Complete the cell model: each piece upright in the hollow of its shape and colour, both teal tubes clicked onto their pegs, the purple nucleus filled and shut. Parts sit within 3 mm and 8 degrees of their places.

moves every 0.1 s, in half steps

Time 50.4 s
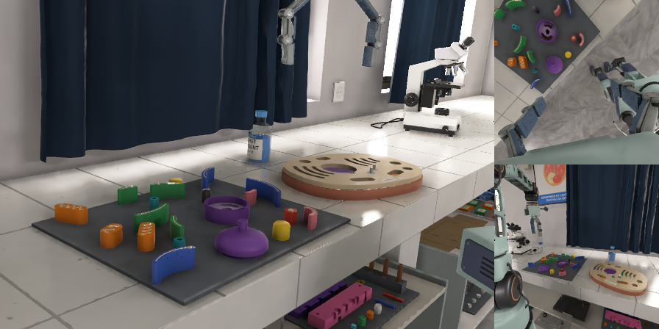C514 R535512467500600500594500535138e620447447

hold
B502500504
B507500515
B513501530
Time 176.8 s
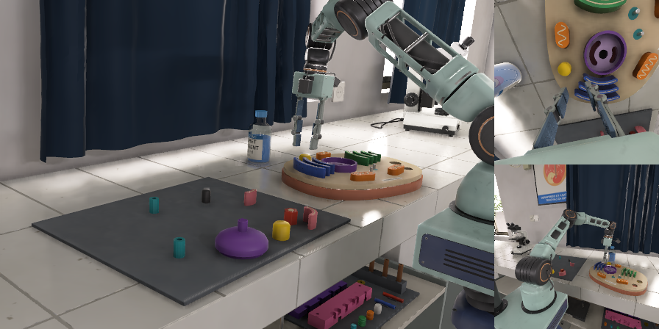C514 R542571596493600493579501439043e556485515

R478490383500502498500e481440393
R480494383500502496500
R478498383
R476498383500502496500
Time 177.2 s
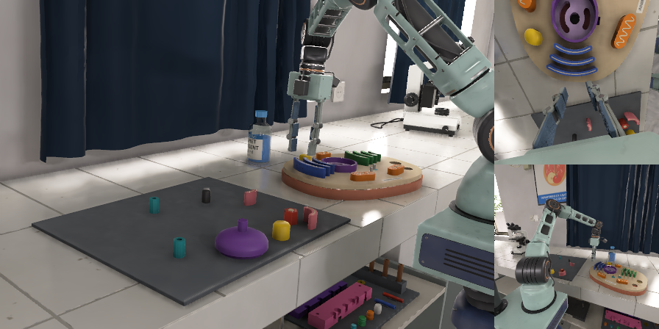C514 R538569571495600494579501438046e554472492

R478498383502502496500
R478500383e522466406
R478500385500502498500e525472412
R478500385e533474417
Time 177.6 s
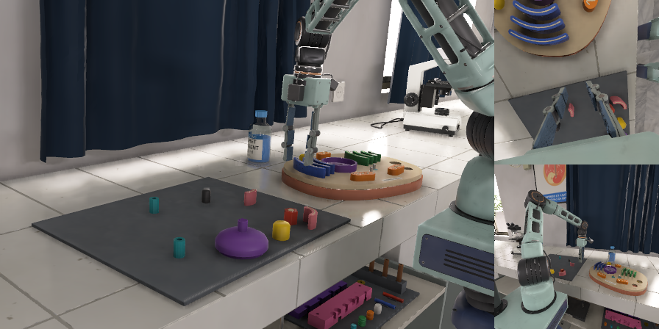C514 R533570545496600496578501437045e559464471

R478500383500502498500
R478500383500500496500
R476504383500500496500
R476508383500502498500
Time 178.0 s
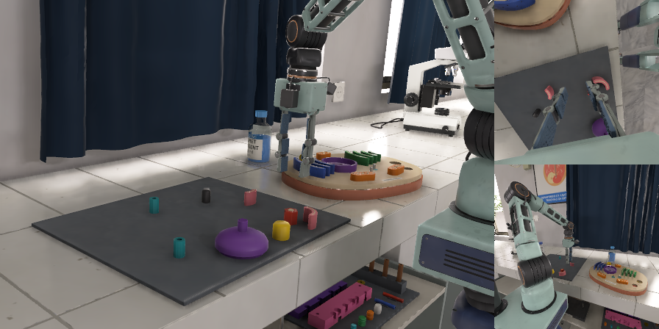C514 R528570519498600497577500437046e569459454

R478510383500502498500
R478516383500500498500e527502434
R479524397500500498500
R483530414
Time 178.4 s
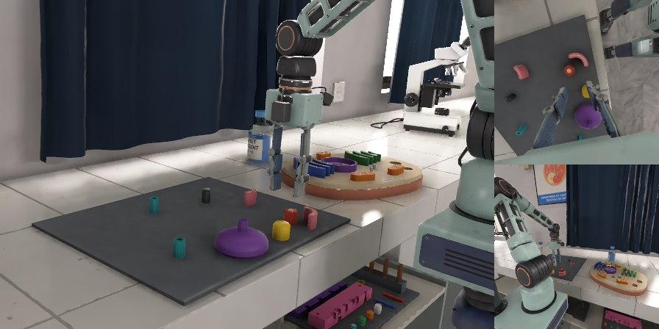C514 R524574495500600499577500436046e575459440

R490532441
R494534465500500500500
R496530481
R499520494
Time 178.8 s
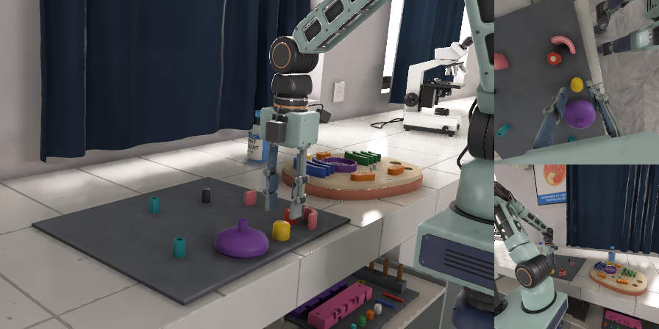C514 R522581486500600500576499435046e574461436

R500510500
hold
R500502500
hold
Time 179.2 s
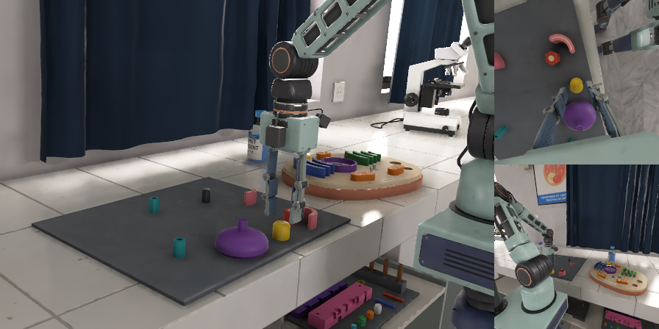C514 R522582486500600499576499436045e573462436

hold
hold
R500510500
R498520500
R498526502500502500500
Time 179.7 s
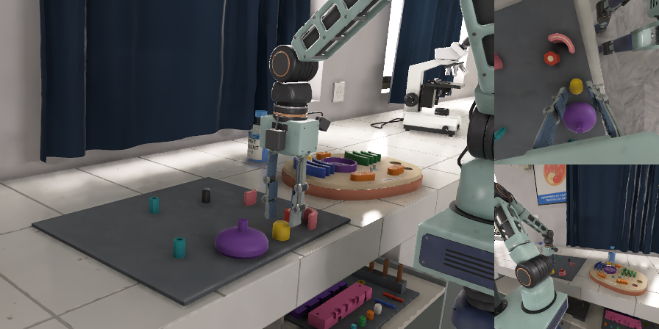C514 R522584486500600499576499435045e572462436

R500526500
R500518500
R500510498500500500481
hold
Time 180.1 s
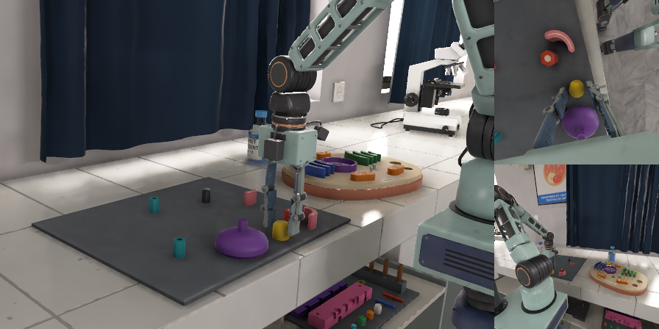C514 R522588486500600499576499435045e569464436

hold
hold
hold
hold
R500498500
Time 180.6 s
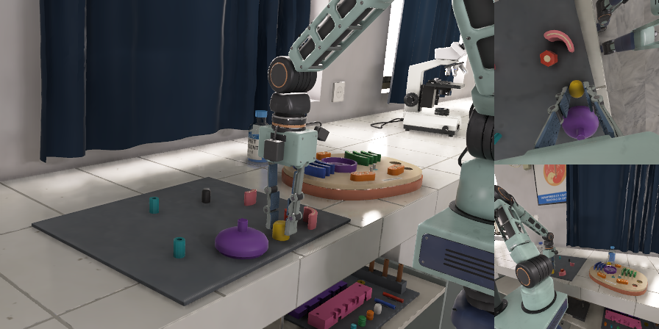C514 R522588486500600499576499435032e569464436

R500488502500500500490
R502474504
R510458515
R519446528
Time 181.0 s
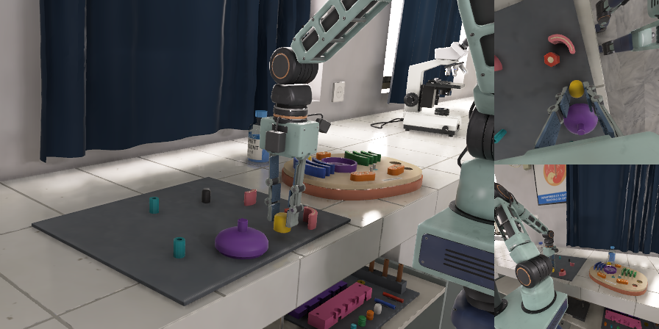C514 R523583487500600499576499435032e573462437

R537446554e534474526
R552452578500502500500e526476535
R563464593
R568476600500502498500
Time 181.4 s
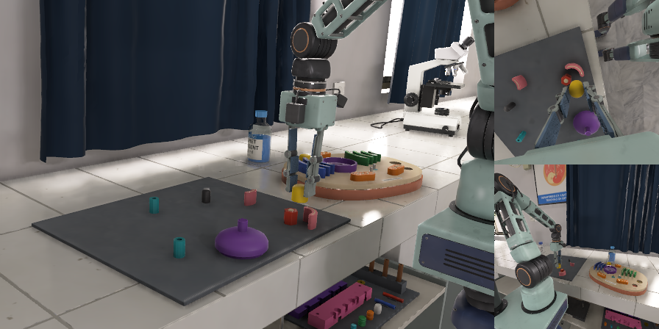C514 R533573502499600498575499434032e579456445

R570486604502504498500
R570492604
R571496606502502498500
R570498604502502498500
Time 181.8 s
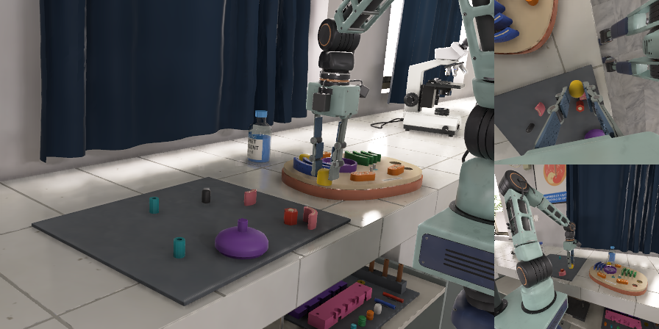C514 R548571524499600498574499433032e579453458

R569500606502502498500
R570500604502504498500
R570500604e467518569
R570500602e466522573
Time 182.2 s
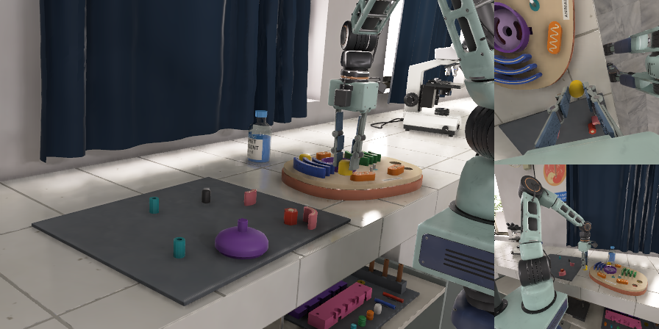C514 R563570547500600499573499431032e573455473

R570500604502502500500
R570500602502504500500
R570500602
R570500602500502500500
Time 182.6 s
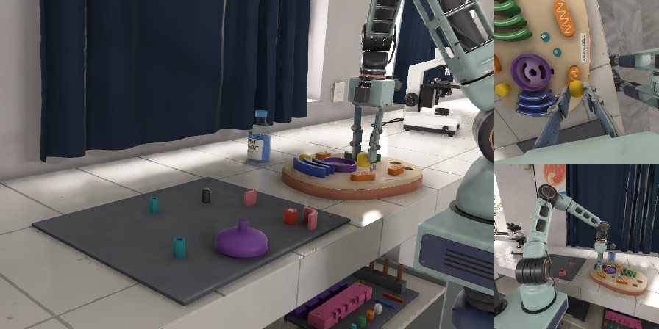C514 R578570570500600499572500430032e569461492

R570500602500504500500e496540592
R572500602e504544593
R570502602e517546590
R570504602502502500500e527548591
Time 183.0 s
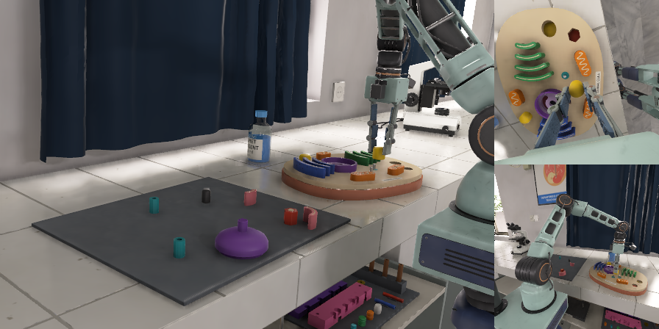C514 R594570592499600498570499429032e570471514

R570508602502504500500e535552590
R564510595e540554583
R556514582
R545516567504502500500
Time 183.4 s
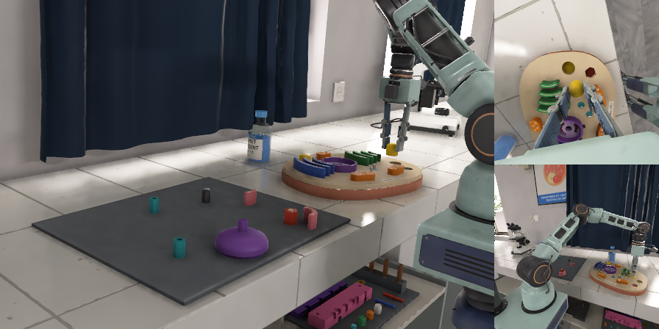C514 R608572613499600498569499428032e579483533

R531520548
R519522530
R506518515
R502514504
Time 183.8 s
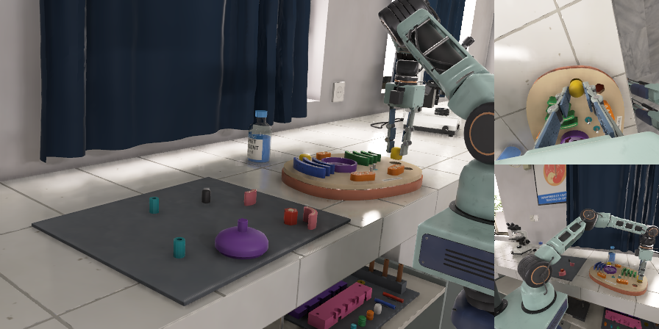C514 R613577620499600500568500427032e584489540

hold
R498502500
hold
R500500500
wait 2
R500502500
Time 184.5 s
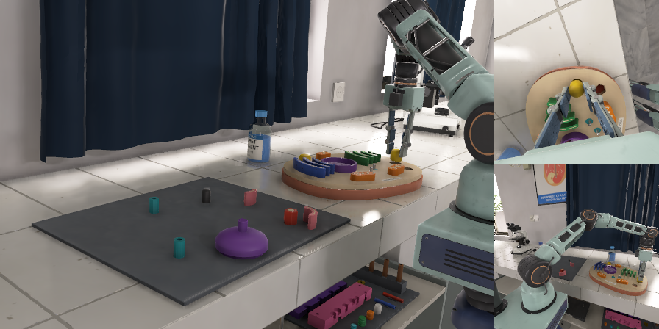C514 R613578620499600500568501427032e583490540

R500504498
R500508498
R498508498
R498510500
